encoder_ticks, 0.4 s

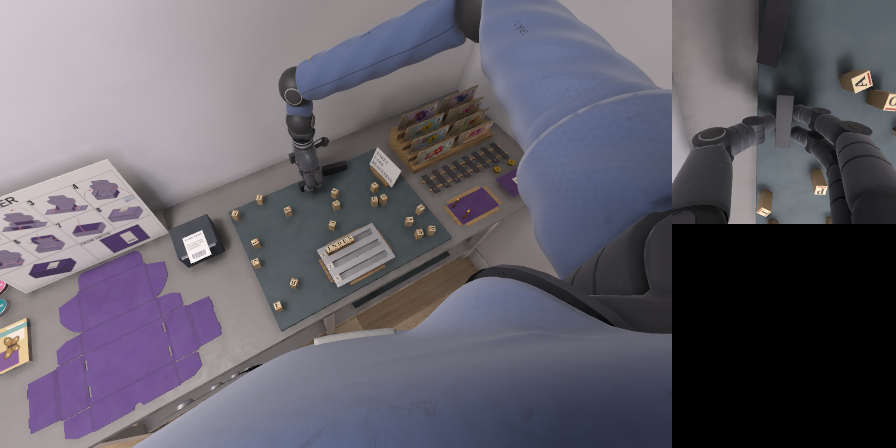R joints 83 27 -117 90 -60 -6 -39, 760 -146 49, 0 0 -100, -98 -20 0, 18, tips 0 -22 176, 15 19 178, -15 19 178. Torso joints 898. Head -19 60. Camera 121 -27 896, 46 -16 -87, -33 -95 0
2997,2360,714,3069,1367,1981,1600,18,0,-22,176,15,19,178,-15,19,178,898,1832,2736

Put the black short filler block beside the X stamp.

3000,2365,715,3079,1365,1979,1603,1,0,-13,174,15,13,176,-15,13,177,898,1832,2734
